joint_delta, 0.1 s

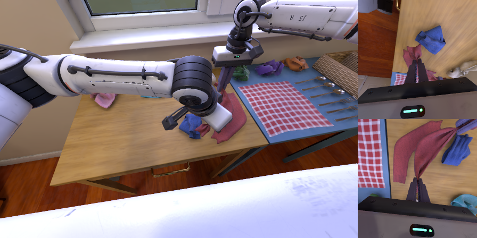R joints 105 41 -107 85 -78 84 -138, 526 -248 911, 0 0 -100, 1 100 0, 6. L joints 89 4 -88 109 69 -73 49, 361 -157 915, 24 -40 -89, 86 51 0, 6. Torso joints 315. Base. Head -8 55. Camera 141 -10 1273, 57 -8 -82, -14 -99 0

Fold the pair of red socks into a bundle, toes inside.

R495537498489492504460501 L495440494435491508497499 T498 B500500500
